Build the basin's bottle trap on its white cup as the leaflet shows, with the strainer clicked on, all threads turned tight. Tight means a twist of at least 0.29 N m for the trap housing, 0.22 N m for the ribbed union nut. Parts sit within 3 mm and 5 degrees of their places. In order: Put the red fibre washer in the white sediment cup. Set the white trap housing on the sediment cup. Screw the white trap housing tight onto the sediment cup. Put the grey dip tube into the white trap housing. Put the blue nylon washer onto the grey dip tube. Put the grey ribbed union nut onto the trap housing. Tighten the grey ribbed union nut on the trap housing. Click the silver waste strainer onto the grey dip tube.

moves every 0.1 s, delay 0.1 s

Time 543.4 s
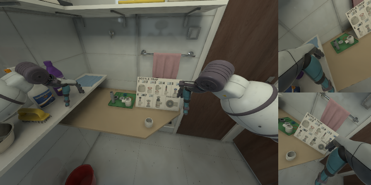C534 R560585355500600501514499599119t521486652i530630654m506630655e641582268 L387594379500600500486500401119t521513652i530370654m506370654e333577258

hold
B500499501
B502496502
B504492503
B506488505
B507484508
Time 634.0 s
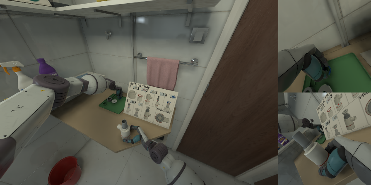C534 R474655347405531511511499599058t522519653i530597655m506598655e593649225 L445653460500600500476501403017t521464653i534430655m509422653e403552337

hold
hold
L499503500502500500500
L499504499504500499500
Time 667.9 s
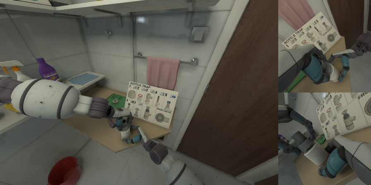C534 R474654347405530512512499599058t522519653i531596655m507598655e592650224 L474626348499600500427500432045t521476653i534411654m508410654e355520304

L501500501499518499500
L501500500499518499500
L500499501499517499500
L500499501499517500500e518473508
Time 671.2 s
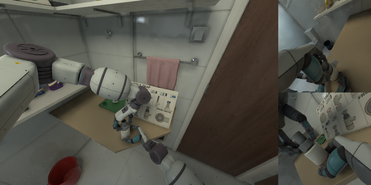C534 R474654347405530512512499599058t523519653i530596655m507597654e592650224 L474627348500600499591500542045t522476653i534411654m508411655e404523336

L499500501500478500500e496504499
L500500501501468500500t501500500i500499500
L500500501500459500500t501500500i500498500m500499500e484508495
Rt497537491 L499501501500453500500t501503500i500497500m500497500
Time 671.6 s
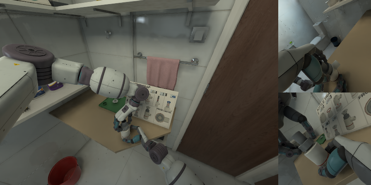C534 R474654347405530512512499599058t523519653i530596655m507598654e592649224 L474626348500600500569500572049t521478653i534409655m509409655e400526335

L499501501500449500500t501506500i500493500m500492500e469510488
L500502500500447499500t500505500m500492499e463509484
L500500501500446499500t500502500m500496499e459506480
L499500501499447499500e456505476
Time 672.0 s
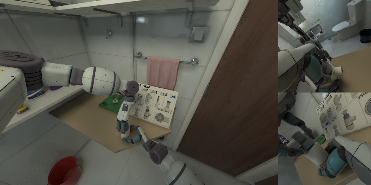C534 R474654347405530512512499599058t522519653i530596655m507598654e592650224 L474626348499600501511499599060t522483653i534403655m509402655e390528331

L499500500499447499500e454503472
L500500500500447499500e454501469
L500500500500447498500e455496466
L500500500500448498500
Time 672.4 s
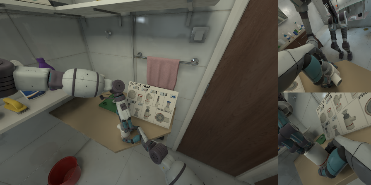C534 R474654347405530512512499599058t522519653i530596655m507598654e592649224 L474626348498600500430499571061t522483653i534402655m509401654e368528318

L500500500501451498500e467487469
L500501499501459498500
L500499499500467498500
L500500500500471499500
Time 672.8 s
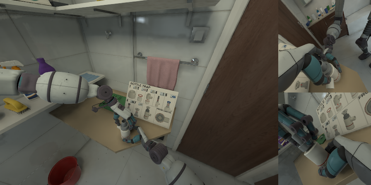C534 R474654347405530512512499599058t522519653i530596655m507598654e592649224 L474627348499600500402499519061t522483653i534402655m509401654e360524310

L500501501501473500500e504465495
L501500500501477500500
L501499499500482500500e510468500
L500500499500484500500e505484499
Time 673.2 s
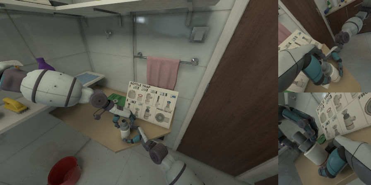C534 R474654347405530512512499599058t522519653i530596655m507598654e592650224 L474626348499600499402499479061t522483653i534402655m509401654e361511307

L499501499500485500500e495503496
L500501500500485500500e486521493
L500500500500485500500
L500501500500482500500
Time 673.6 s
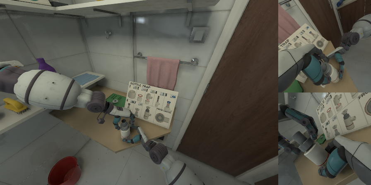C534 R474654347405530512512499599058t522519653i530596655m507598654e592650224 L474626348499600499411499455061t522483653i534402655m509401654e357514305

L501499501501476500500
L500501501501470501500
L499501501501467501500e498527503
L500501501500462500500e508518512
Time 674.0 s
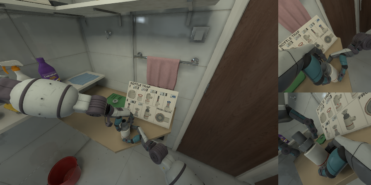C534 R474653347405530512512499599058t522519653i530596655m507598654e592650224 L474626348500600499430499429061t522483653i534402655m509401654e353524303

L500501501500457501500
L500502500500453502500e532512533
L500502500501450502500e543509540
L500501501501448502500
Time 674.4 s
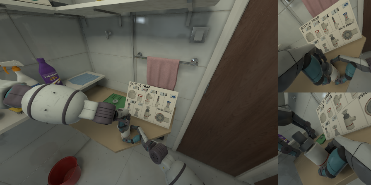C534 R474654347405530512512499599058t522519653i530596655m507598654e592650224 L474626348501600499485499401061t522483653i534402655m509401654e360531311

L500501501500447503500e554511541
L500502500499450503500e555503537
L501501500499454503500
L501500500499461503500e535512520
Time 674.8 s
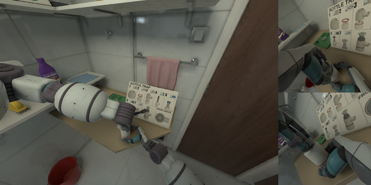C534 R474654347405530512512499599058t522519653i530596655m507598654e592650224 L474626348503600501558499418061t522483653i534402655m509401654e379535326

L500501499498468503500e528505515
L500502500498480502500e520496510
L500501500499492502500
L500500500
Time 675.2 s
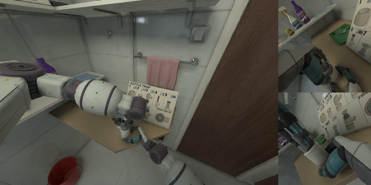C534 R474654347405530512512499599058t522519653i530596655m507598654e592650224 L474626348501600501588499453061t522483653i534402655m509401654e390537332

hold
hold
hold
Lt500496500i499503500m501502500
L500501500499501500500t500494500i499505500m501504500
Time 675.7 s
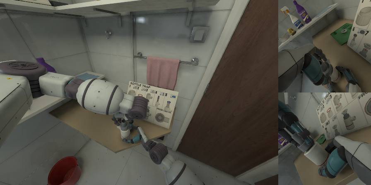C534 R474654347405530512512499599058t522519653i530596655m507598654e592650224 L474626348500600500589500454061t522483653i534402655m509401654e391536333

Li500505500m500505500
L500500500500501500500t499496500i500505500m500505500
L500500501500502500500t499501500i500505500m500504500
L499501501500504500500i500505500m500504500
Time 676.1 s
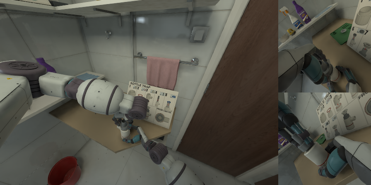C534 R474654347405530512512499599058t522519653i530596655m507598654e592650224 L474626348500600500588500453051t522478653i534408655m509406654e391536333

L499501500500510500500i500505500m500504500
L500501500500519499500i500499500m500504500
L501500500500530499500i500499500m500504501e480488489
L501500500500540499500t500496500i500503500m500501500e471483483
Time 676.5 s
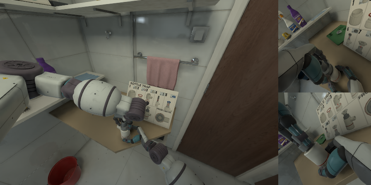C534 R474654347405530512512499599058t522519653i530596655m507598654e592650224 L474626348500600500580500440048t521480653i534411655m509411654e388535331

L501500500500547499500t501489499i499507499m500503499
L500501499500550498500t501482497i499510498m500506497e453488468
L500501499500552498500t501482497i499510498m500508497
L501500499499552498500e451491460
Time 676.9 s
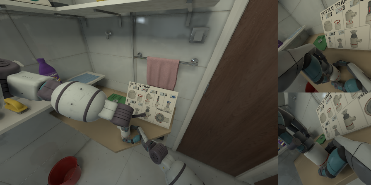C534 R474654347405530512512499599058t522519653i530596655m507598654e592650224 L474627349499600500526500404045t521477653i534411655m509411654e374530322

L501500499499550497500i499511498e458490461
L501500499499548497500t502484497
L500500499499544497500e478486475
L500500499499539497500
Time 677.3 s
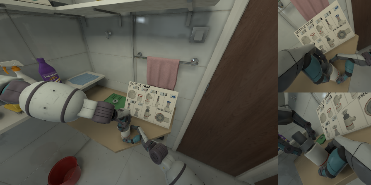C534 R474654347405530512512499599058t522519653i530596655m507598654e592649224 L474627348498600500454499411045t520477653i534411655m509411654e358525308

Rt497537491i500478496 L500500500499535497500e503467495
L500500500499528498500
L500500501499520499500
L500500501498515500500e518474508
